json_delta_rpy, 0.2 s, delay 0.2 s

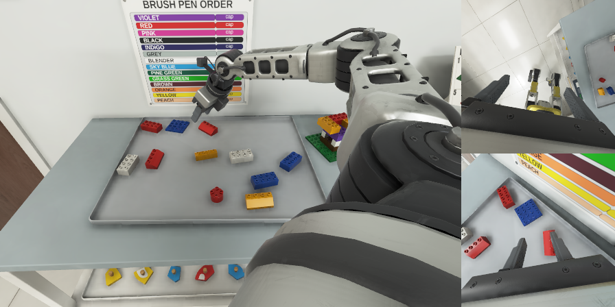R 536 -508 79, 55 2 -84, 4 -100 0, 48. L 374 153 388, 0 0 -100, 0 -100 0, 110. Base. Head -53 41. Camera 91 -68 445, 46 -61 -65, -80 -60 0

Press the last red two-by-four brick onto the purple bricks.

{"right": {"position": {"x": 48.0, "y": 27.6, "z": -3.3}, "rotation": {"roll": 0.3, "pitch": -3.0, "yaw": 3.5}}}
